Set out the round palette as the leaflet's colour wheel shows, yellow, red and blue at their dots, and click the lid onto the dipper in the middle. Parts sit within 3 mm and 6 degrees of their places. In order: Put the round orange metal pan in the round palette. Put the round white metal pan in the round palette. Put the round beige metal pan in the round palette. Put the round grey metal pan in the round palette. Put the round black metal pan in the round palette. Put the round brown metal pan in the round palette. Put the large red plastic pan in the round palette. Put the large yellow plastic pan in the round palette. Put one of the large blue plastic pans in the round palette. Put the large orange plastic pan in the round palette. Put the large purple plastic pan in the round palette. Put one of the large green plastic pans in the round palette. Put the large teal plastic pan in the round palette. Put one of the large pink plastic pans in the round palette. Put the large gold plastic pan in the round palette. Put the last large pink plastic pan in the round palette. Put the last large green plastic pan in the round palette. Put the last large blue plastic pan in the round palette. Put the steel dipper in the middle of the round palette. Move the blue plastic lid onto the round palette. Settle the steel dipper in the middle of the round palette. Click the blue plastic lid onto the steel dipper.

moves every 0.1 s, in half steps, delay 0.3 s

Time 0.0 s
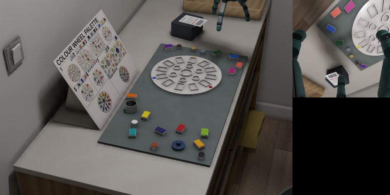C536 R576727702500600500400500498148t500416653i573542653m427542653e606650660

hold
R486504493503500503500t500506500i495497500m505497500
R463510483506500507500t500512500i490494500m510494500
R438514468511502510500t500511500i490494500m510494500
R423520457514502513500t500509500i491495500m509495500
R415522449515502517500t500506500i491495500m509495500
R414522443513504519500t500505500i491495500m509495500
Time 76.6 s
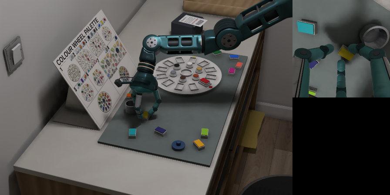C536 R490768603495599487537514592035t500474652i522513653m478513652e565704625

R498506501i501501500
hold
hold
hold
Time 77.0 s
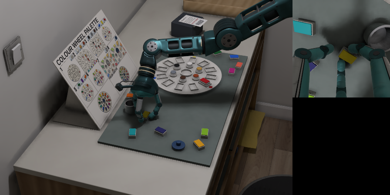C536 R491772603495599487536514592035t500474652i522513653m478513652e565703625

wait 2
R502500499t500504500i496498500m504498500
hold
Rt500504500i496497500m504498500
Rt500504500i496497500m504498500
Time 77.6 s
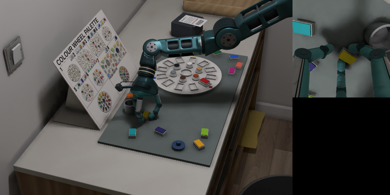C536 R491773603495599487536514592036t500474652i523513653m478513652e564703625

Rt500501499i497498498m503498498
Rt500504498i493496496m507496496
Rt500506497i489494494m510494494
R498496501501498502500
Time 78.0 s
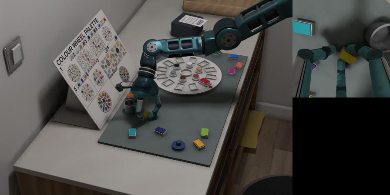C536 R491773603495599487536514592028t500478652i520511653m481511653e565703625

R499482503
R501468504503494505500m509495496
R502464513510484518500
R506468523516472528500
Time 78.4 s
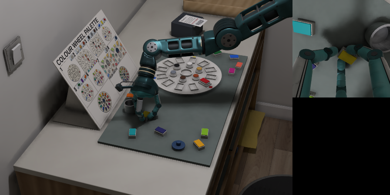C536 R491772603495599487536514592022t500484650i518510652m482510651e565703625

R510470532524466532500
R513470537528464534500
R514470539530464533500
R515468540533464531500
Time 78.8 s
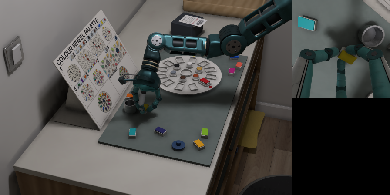C536 R491765606484598493523511597021t500485649i518510652m482510651e570711625

R518466544534466528500
R520466547535466527500
R519466550539466525500
R522466550541466521500
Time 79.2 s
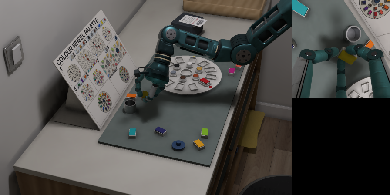C536 R493758615459591507495491599021t500485649i518510652m482510651e580720626

R523466552542466519500
R523466552542466519500
R524464554543468517500
R524462556545470516500
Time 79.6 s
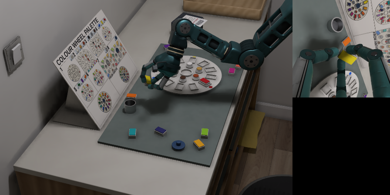C536 R497751624442580516477465591021t500485649i518510652m482510651e588726627

R522462557546470517500
R521464559547470516500
R522468560548472513500
R525472561549472508500
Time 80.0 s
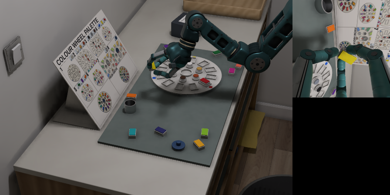C536 R502742638425562523463432563021t500485649i518510652m482510651e594730629

R529480560550472499500
R532490561550474492500
R532500561549474486500
R535510561545474481500
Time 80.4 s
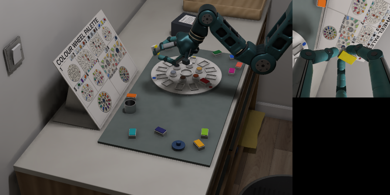C536 R507734651414545523461412526021t500485649i518510652m482510651e601733631

R538518559542474473500
R538524556541474467500
R539532553536476464500
R539536553532476461500
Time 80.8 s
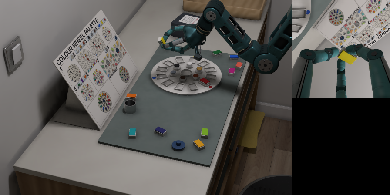C536 R513733663413544522453412489021t500485649i518510652m482510651e604735634

R538538552529474458500
R537538550529474458500
R533536548527472458500
R530536547526472456500
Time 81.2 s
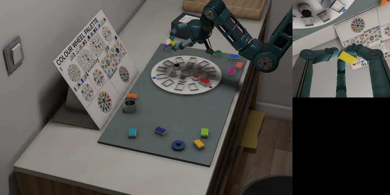C536 R523741677423561520438437453021t500485649i518510652m482510651e605734637

R530536547524472457500
R530536545523472455500
R531534542519472453500
R530534540516472453500
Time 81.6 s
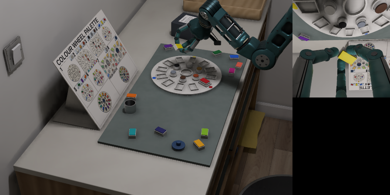C536 R531750687442579519436471429021t500485649i518510652m482510651e604733639

R528534537513474452500
R525532534510476454500
R519526528506480459500
R515518521506484469500
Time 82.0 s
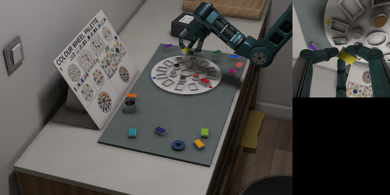C536 R539758697468592522449502414021t500485649i518510652m482510651e601732642

R508508512503490483500
hold
R500500500
hold
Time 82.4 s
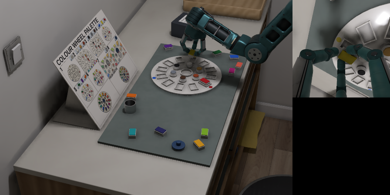C536 R543763703491597524465519408021t500485649i518510652m482510651e598730644

hold
R500506500
R498512501
R498516501
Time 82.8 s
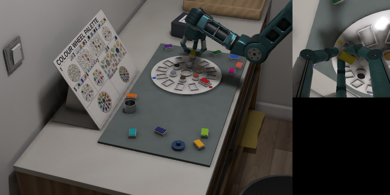C536 R544764704495597524468522408021t500485649i518510652m482510651e598730644

R500516500500502500500
R502514499
R500512500
R502508496
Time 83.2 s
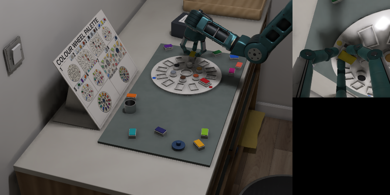C536 R544766704495597524468522408021t500485649i518510652m482510651e598730644

R503504493
R501502497492500496500
R498504501486500490500
R496506505485500489500
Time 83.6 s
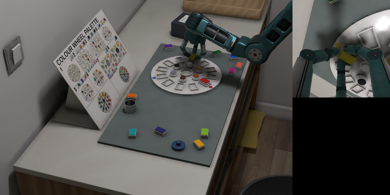C536 R544769704495597524467522408021t500485649i518510652m482510651e598730643

R496508505485500489500
hold
hold
hold
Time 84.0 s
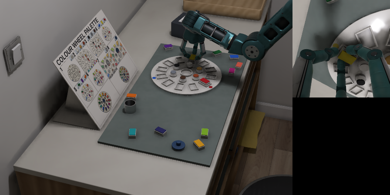C536 R544770704501599517468516406021t500485649i518510651m482510651e595727646

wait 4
R500504500t500499500i492495496m508495496
Rt500494502i498499499m503498499
Rt500488503i505503501m495503501
R500502500t500487503i508504501m493504501
Ri508505501m492505501
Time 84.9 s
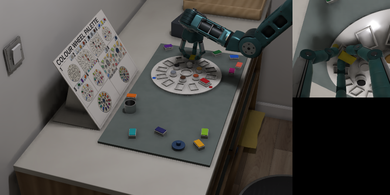C536 R544770704503599513469513406021t500485649i518510651m482510651e593726648

R500496500m492505502
R506478501498500501500i502501501m496502501
R518464502498504504500m499500500
R552472501492510513500
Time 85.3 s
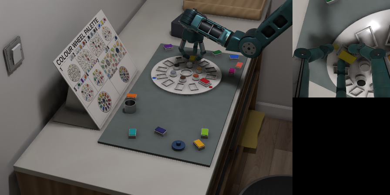C536 R544771704503599513469513406038t500472652i524514652m477513652e593726648

R583488501487514521500
R602496503487514523500
R606496503488514525500
R605496501490514524500
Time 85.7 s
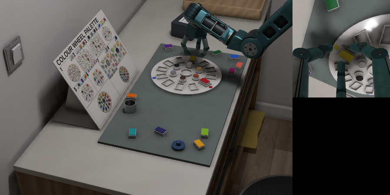C536 R549765704499600510465509407043t500471652i526515653m474515652e597728648

R599496500492512520500
R583496501494510516500
R565498499498508511500
R536500500499506506500
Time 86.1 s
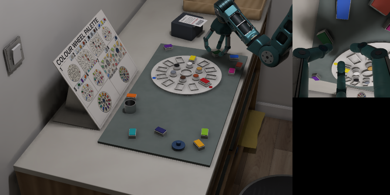C536 R571764704481598502455493411043t500471652i526515653m474515652e615736645

hold
hold
R498500501
R500502500
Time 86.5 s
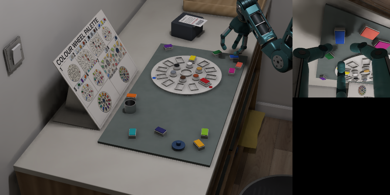C536 R585764704472596501451487414043t500471652i526515653m474515652e624739641

R501510502499500498500
R499520503
R499524506
R498526504
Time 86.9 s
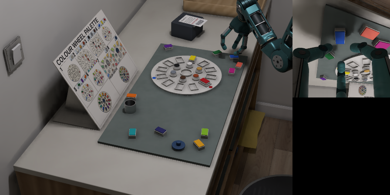C536 R585764704472596501450486414043t500471652i526515653m474515652e624739641

R499522503500502500500
R500518500
R500514500
R500510500
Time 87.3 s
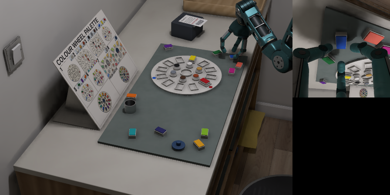C536 R585769705473596500450486414043t500471652i526515653m474515652e625739640

R500506500
hold
hold
hold
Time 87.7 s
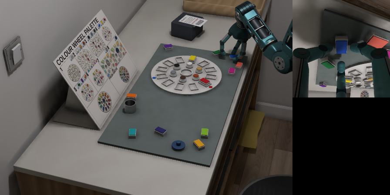C536 R585772705473596500450486415043t500471652i526515653m474515652e625739639

R501500497t500506500i495497500m505497500
Rt500510500m509495500
Rt500505500i495497499m509495500
R499498503t500505500i494497499m504497500
Rt500501499i498499499
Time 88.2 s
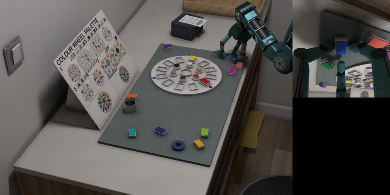C536 R585772705473596500450486415038t500474653i524514653m476514652e626739639

Rt500505498i494497498m504498498
Rt500508497i491495496m508495496
Rt500509497i489493495m510494495
Rm507496496
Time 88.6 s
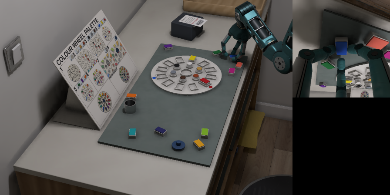C536 R585772705473596500450486415027t500479652i520512652m482510652e626739639

R499496498t500508497i489494495m504498498
R495478496
R484460494m501500500
R457454483501498504500
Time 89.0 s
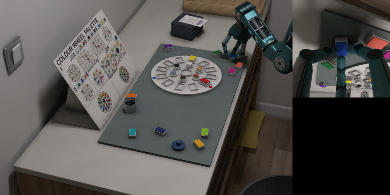C536 R585772705473596501450486415018t500481652i519511652m491505648e626739639

R431458470502496506500
R415464461502496506500
R407468459501496509500
R404474459501496509500
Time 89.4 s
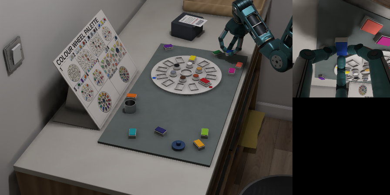C536 R578764703471596501451486414018t500481652i519511652m491505648e623738641

R406478458502494506500
R406484458502494506500
R403492457502494506500
R403498457503492505500
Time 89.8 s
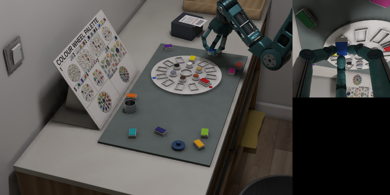C536 R558757694466594502454485412018t500481652i519511652m491505648e614736642

R403502457505492504500
R405510456506492501500
R405516456506490501500
R406520458506488501500
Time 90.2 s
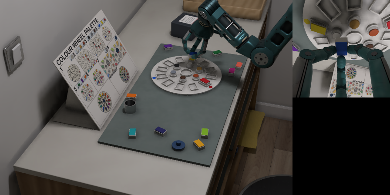C536 R537756684463593502459486410018t500481652i519511652m491505648e604733641

R412524461506488498500
R426526466506490498500
R443524473505492497500
R471514486
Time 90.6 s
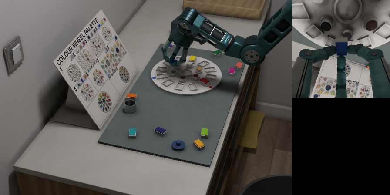C536 R516760675463593503466490406018t500481652i519511652m491505648e592728638

hold
R501500502
Ri489493495m501500500
hold
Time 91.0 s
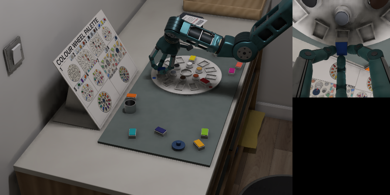C536 R506764670465594504470493405018t500481652i519511652m491505648e584723636

hold
R501504502501502502500
R499508503501506502500
R499512503
R500514500
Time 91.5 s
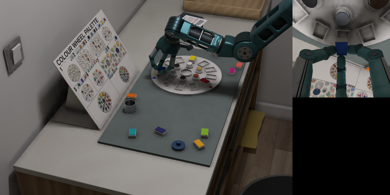C536 R506764670465593504470493405018t500481652i519511652m491505648e584723636

R500516500i490492495m501501500
R502514499i490492495m501501500
R503508498i490492495m501501500
R505502497i490492495m501501500
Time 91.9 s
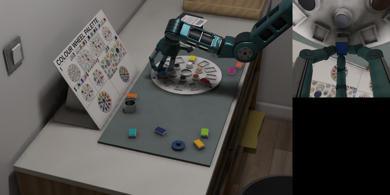C536 R506766671464593506468493406018t500481652i519511652m491505648e584723636

R502502499495500496500i490492495m501501500
R499504503489500491500i490492495m502501500
R496506505485500486500i490492495m502501499
R496506505485500486500i490492495m502501499
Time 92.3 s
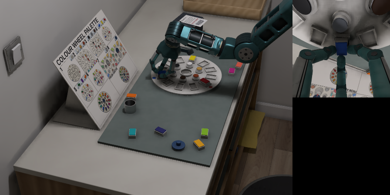C536 R507768670464593506468493405018t500481652i519511652m491505648e585724636

R497504502i490492495m501501499
Ri490492495m501501499
Ri490492495m501501500
Ri490492495m501501500
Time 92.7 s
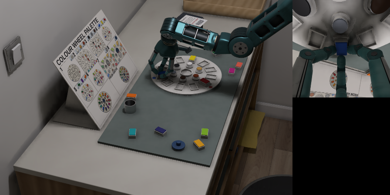C536 R506770671472596497467487406018t500480652i519511652m491505648e580719639

Ri490492495m501501500
Ri491492495m501501500
Rt500504498i495496498
R500504500t500500499i499500500
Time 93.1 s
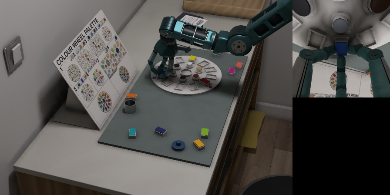C536 R506770671473596496467487407018t500480652i518511652m491505648e579718639

Rt500499500i501500500m499501500
R500502500t500499500i502501500m498501500
Rt500499500i503502500m497502500
R500498500t500498499i504502500m497502500
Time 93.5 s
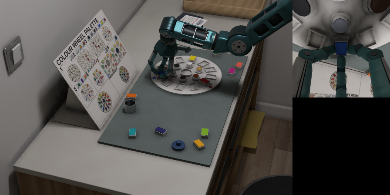C536 R506770671473596496467487407019t500478652i518511652m491505648e579718639

R499488498t500493499i509505501m490506502
R497472495500502500500t500493500i509505501m489506503
R486468483500506507500i504502501m489506504
R467478462501514516500t500499501
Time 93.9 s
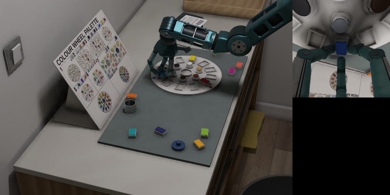C536 R506770671473596496467487407025t500476652i521512651m488507648e579718639

R454492444502518521500i498499500m496502501
R449496436501520523500m498501501
R447496432501520526500
R443496430501520526500
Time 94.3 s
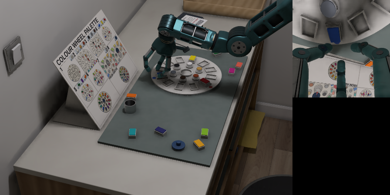C536 R501764665465594499461484409042t500470653i527515652m477514652e578718637

R443496430501520526500m499500500
R443496430498518526500
R450498437499514523500
R458496449498512518500
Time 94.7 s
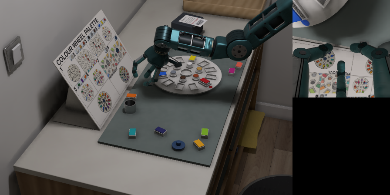C536 R489763650449586506452477416042t500471653i526515652m475514653e576716629

R472498466498508511500
R488498486
hold
hold
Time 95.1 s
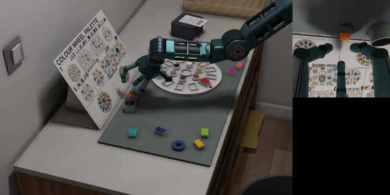C536 R478762638437577511447468421042t500471653i526515652m475515652e572712621

hold
R500510500
R500522500
R498526501500502500500
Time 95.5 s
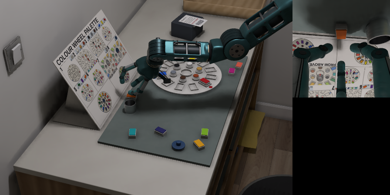C536 R477762637437576511447468422042t500471653i526515652m474515652e570711620

R498524501
R500522500
R502522499
R500516500
